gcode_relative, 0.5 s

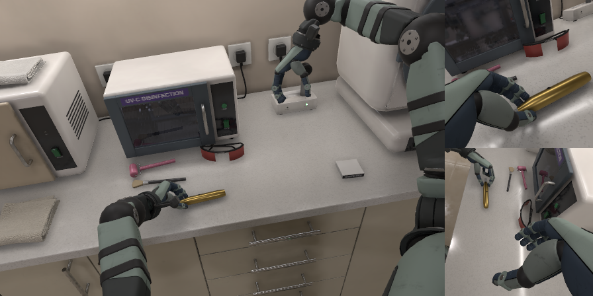R 452 -393 237, -42 29 -86, 90 23 -37, 58, tips 13 4 105, 18 74 105, 3 75 105, -10 75 102. L 618 -110 19, -27 -49 -83, -76 64 -14, 14, tips 13 -25 105, 20 -53 105, 6 -50 106, -9 -36 47. Camera 150 226 642, 52 -57 -63, -79 -60 -10

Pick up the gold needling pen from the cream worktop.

T1 G91 G1 X0.0 Y0.0 Z0.0 A0.0 B0.0 C0.0 S57.5
T2 G91 G1 X-1.6 Y-1.5 Z4.8 A2.4 B-2.0 C0.6 S22.2
T2 M100 (thumb) -0.3 7.1 0.3
T2 M100 (index) 0.2 -6.4 0.2
T2 M100 (middle) 0.1 -7.0 0.3
T2 M100 (ring) 0.0 0.0 1.1
